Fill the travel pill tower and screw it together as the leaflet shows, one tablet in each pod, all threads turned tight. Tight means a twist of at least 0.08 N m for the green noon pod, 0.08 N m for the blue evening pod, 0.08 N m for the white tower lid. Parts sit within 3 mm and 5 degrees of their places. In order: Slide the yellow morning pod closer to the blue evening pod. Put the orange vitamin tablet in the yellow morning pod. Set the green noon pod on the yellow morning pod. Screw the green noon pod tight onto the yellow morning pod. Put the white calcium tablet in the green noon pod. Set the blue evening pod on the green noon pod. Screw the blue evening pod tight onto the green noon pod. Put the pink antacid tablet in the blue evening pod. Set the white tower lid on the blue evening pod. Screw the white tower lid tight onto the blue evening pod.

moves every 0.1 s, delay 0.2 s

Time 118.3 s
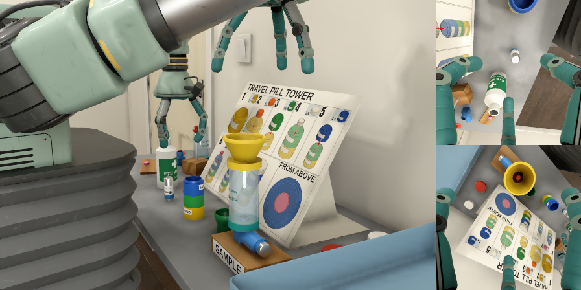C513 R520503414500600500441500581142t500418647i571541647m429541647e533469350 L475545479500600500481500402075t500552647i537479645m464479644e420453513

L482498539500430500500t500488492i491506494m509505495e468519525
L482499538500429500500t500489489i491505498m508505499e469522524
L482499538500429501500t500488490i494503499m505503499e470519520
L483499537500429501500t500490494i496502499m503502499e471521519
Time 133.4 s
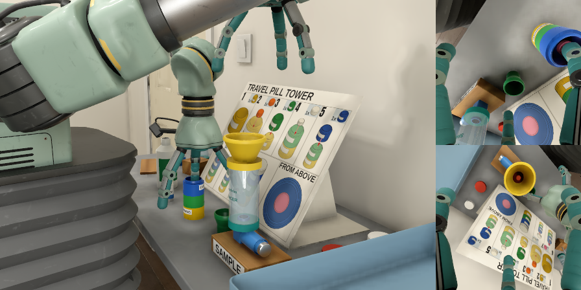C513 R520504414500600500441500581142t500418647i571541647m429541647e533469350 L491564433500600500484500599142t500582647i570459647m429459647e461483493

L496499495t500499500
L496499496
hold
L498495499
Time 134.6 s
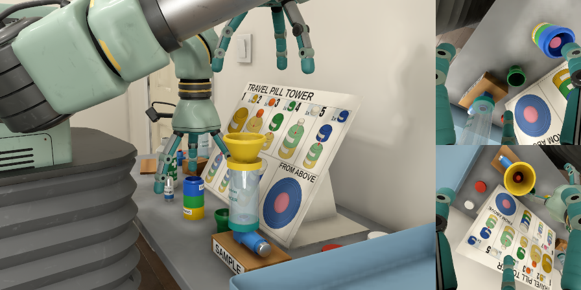C513 R520503414500600500441500581142t500418647i571541647m429541647e533469350 L490555432500600500484500599142t500582646i570459647m429459647e459477492

hold
R505497498500499500500t500505500i496498500m504498500 L496497506t500494500i496503500m505503500
R513496496500497500500t500512500i490494500m510494500 L493495512t500487500i490506500m511506500
R528493492500494500500t500511500i490494500m510494500 L487491525t500488500i490506500m510506500
R542491489500491500500t500509499i491495499m509495499 L482487537t500491500i491505500m509505500
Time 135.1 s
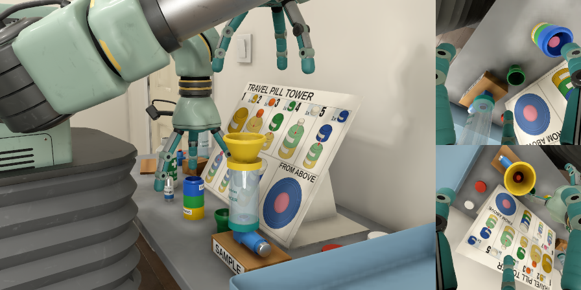C513 R521503414500600500441500581141t500421647i568539647m432539647e533468349 L489555432500600500484500599140t500578647i568461647m432461647e458476493

R557490487500489500500t500506500i491495500m509495500 L477483549t500494500i491505500m510506500
R567491488500487499500t500505500i490494500m510494500 L474480557t500496500i491506500m510506500
R573493495500486499500t500506500i490494500m510494500 L471479562t500495500i491505500m510506500
R575495503500485499500t500507500i490494500m510494500 L471478564t500494500i491505500m510506500
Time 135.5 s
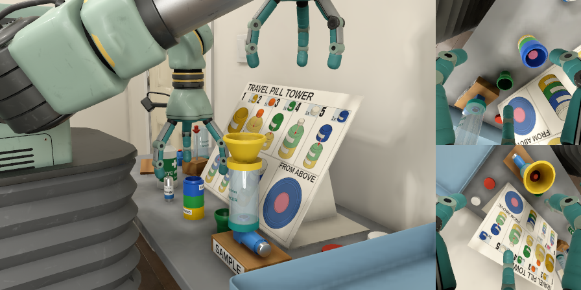C513 R536501410499600500433499574113t500434647i555532647m445532647e531466344 L484551445501600500484500599112t500565647i555468647m445468647e447473505

R574499514500484499500t500508500i490494500m510494500 L470479564t500492500i490505500m510506500
R570503521500484498500t500508500i490494500m510494500 L470478564t500492500i490506500m510506499
R559515523500484498500t500508500i490494500m510494500 L470478564t500492500i490506496m510506494
R547528520500485498500t500508500i489494500m510494500 L470479563t500492500i490506492m510506490e436492524
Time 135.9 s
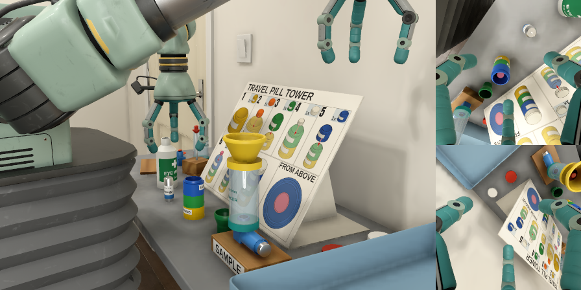C513 R561500412498600500421499562088t500443647i543525647m457525647e530463354 L475544466501600500484500599089t500557647i544474647m457476647e427469519

R530547514500485499500t500509500i491495500m509495500 L473480558t500492500i489506488m511506488
R517562508500485499500t500511500i495497500m505497500 L476482550t500489495i490506489m510505491
R507573503500484499500t500512500i497498500m504498500 L482486538t500488491i491506493m509505495
R502578501501485499500t500505500 L487490526t500488488i491505497m508505498
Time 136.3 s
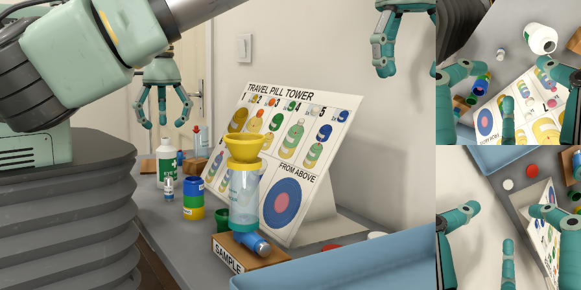C513 R576510418499600499412500547064t500453647i532518647m468518647e534470364 L466538487501600500484501599060t500547647i530483637m471484636e406467526

R498580501501485500500t500505498i491495497m510495497 L493494514t500487490i495503499m505503499
R495581502502485502500t500504500i499500500m501500500 Li496502500m503502500
R493581502502485503500t500505499i495497498m505497498 Lt500493498
R492579502502485503500t500510498i491495497m508495497 Lt500495499
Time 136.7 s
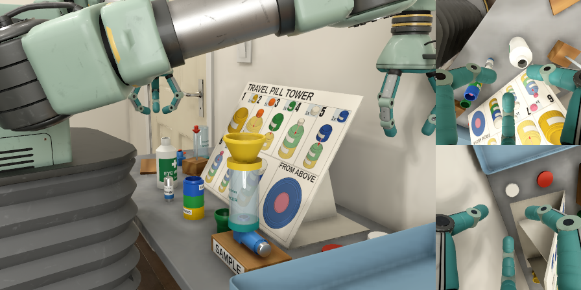C513 R577536418500600500405500531049t500463646i526515646m474515646e539485360 L462535495501600500484500599036t500530634i521488632m480488632e400467528

R492573502502486502500t500501501i503502501m496502501 Lt500495500
R492564502503487502500t500498501 Lt500504501i497502499m503501499
R492549502503491502500 Lt500498500i499500500m501500500
R493534502502494502500
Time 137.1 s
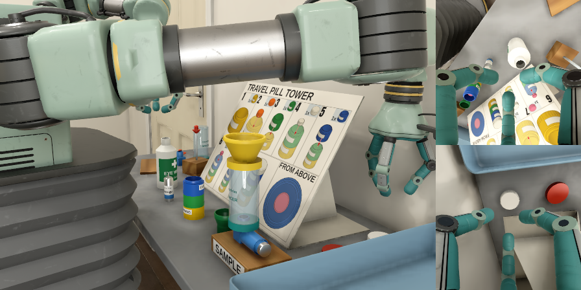C513 R575565420496600502401496512046t500467646i526515646m474515646e540500358 L462535496500600500484500599029t500524633i519489632m481489632e400467528

R495518502501497502500 Lm499500500
R497507501501498501500 Li501500500
R498501500 Lm499500500
hold
